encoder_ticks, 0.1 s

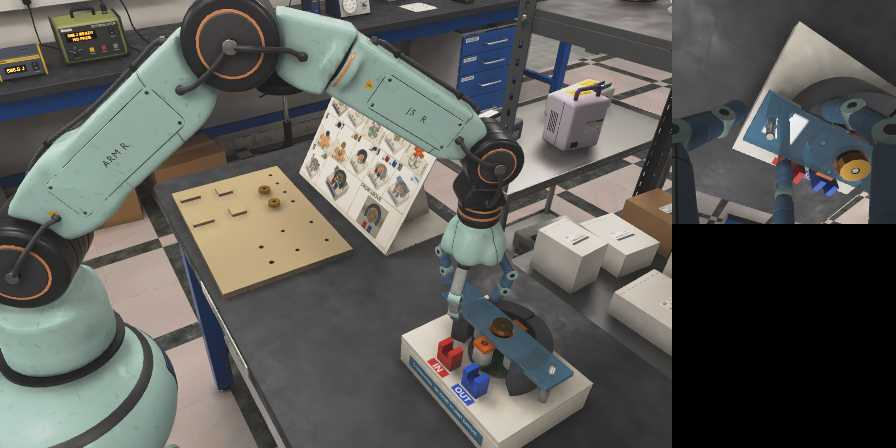R joints 39 39 80 5 55 65, 451 -370 127, 1 0 -100, -29 -96 0, 72, tips 0 -44 146, 38 22 146, -38 22 146. Torso joints 302. Base. Camera -112 -650 691, 58 58 -58, 70 -72 -3
2492,2497,2964,2100,2675,2789,72,0,-44,146,38,22,146,-38,22,146,302,0,0,2048

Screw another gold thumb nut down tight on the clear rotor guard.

2490,2489,2966,2100,2681,2791,71,0,-44,146,38,22,146,-38,22,146,302,0,0,2048
